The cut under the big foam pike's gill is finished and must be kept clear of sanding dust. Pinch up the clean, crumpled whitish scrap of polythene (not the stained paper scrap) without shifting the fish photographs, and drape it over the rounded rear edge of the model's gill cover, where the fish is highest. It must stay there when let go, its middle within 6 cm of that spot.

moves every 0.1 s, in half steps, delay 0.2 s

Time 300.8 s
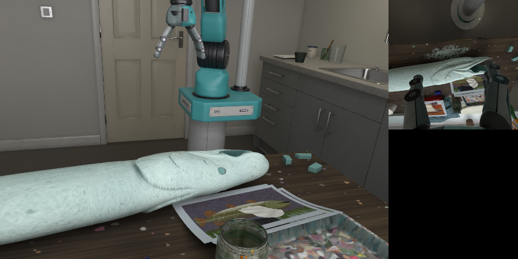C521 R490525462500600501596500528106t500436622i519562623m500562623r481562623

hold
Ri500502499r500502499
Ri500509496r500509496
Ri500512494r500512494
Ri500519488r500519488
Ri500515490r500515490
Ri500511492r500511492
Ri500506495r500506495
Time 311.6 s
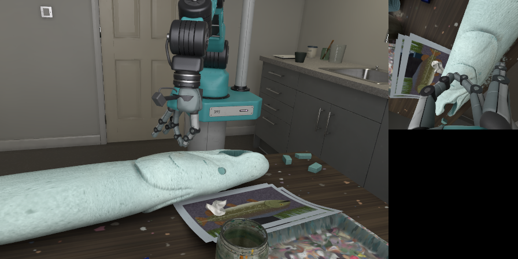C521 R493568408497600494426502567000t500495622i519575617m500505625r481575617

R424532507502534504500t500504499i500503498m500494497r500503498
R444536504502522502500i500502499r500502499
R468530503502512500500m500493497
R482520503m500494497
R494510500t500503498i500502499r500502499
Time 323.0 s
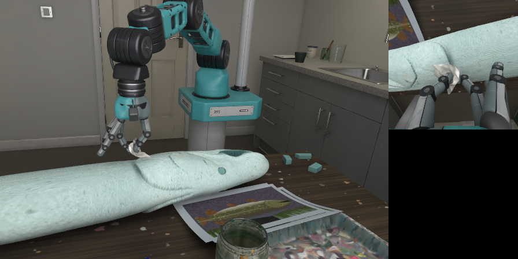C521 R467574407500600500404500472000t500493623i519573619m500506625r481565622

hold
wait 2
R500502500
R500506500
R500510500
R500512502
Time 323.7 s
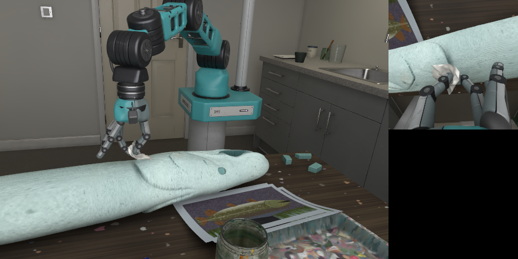C521 R467575407500600500404500472000t500493623i519573619m500506625r481565622

R500514502
R500512500
R500512500
R500508500
R500506500
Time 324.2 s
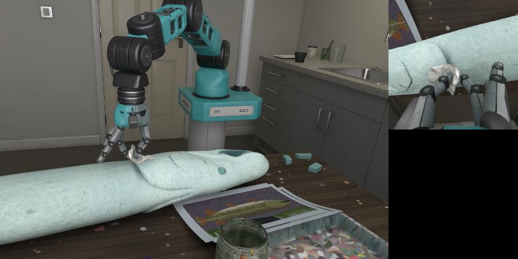C521 R467578407500600500404500472000t500493623i519573619m500506625r481565622

R500504500
R500506500
R500506500
R500506500
R500506500
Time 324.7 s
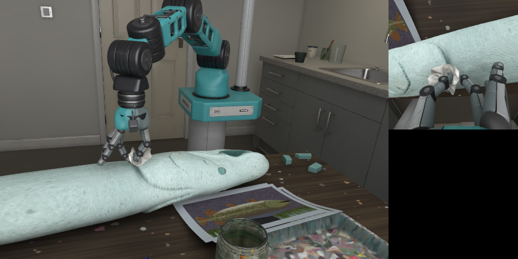C521 R467580407500600500404500472000t500493623i519573619m500506625r481565622

R500500500
hold
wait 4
R500498500
Rt500510495i500504497m500483491r500504498
R500498500t500499498i500506496m500498496r500513493
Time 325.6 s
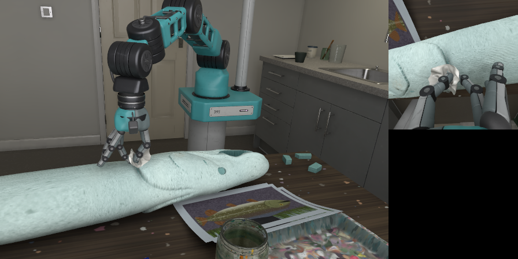C521 R467580407500600500404500472000t500493623i519573619m500506625r481565622

R500498500t500489499i500511492m500510498r500515491
Rt500487499m500513498r500514491
R500498500t500488500i500506495m500513500r500510492
R500490500t500493500i500503497m500507500r500507494
R500480500t500497500i500504497r500504497
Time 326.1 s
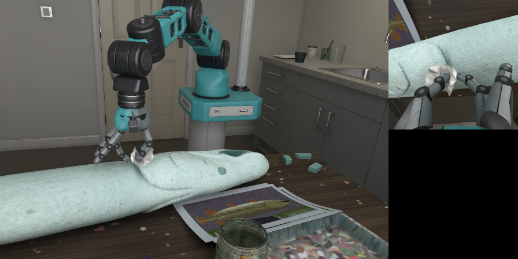C521 R467580407500600500404500472014t500485622i519582612m500514623r481581613

R500466500
R500454502t500498500m500502500
R502440508t500495500m500505500
R505428516t500492500m500508500
R512426534t500489500m500510500
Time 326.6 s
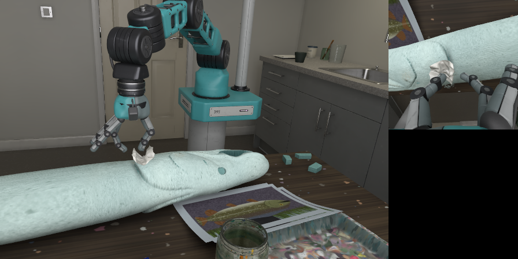C521 R467572407500600500404499472025t500480622i519586609m500519623r481586608

R516430551t500488500m500511500
R521444559t500488500m500511500
R519462559
R516476549
R512482538
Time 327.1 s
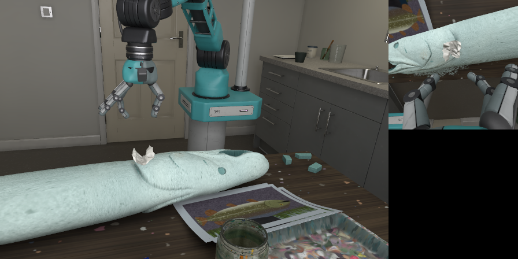C521 R470555418499600500404499472053t500466622i519586609m500533623r481586608

R507490520
hold
R500500500
hold
hold
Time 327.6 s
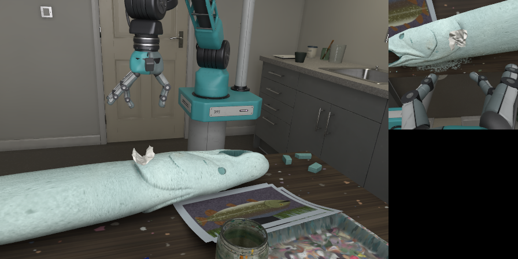C521 R472551425500600500404499472059t500462622i519586609m500536623r481586608

hold
hold
hold
hold
hold
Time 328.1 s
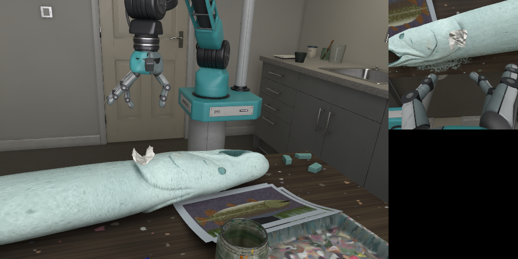C521 R472551425500600500404500472059t500462622i519586609m500536623r481586608

hold
hold
hold
hold
hold
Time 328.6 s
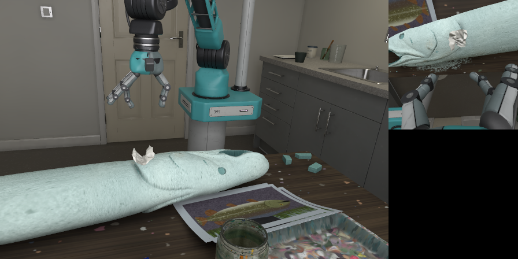C521 R472551425500600500404500472059t500462622i519586609m500536623r481586608

done
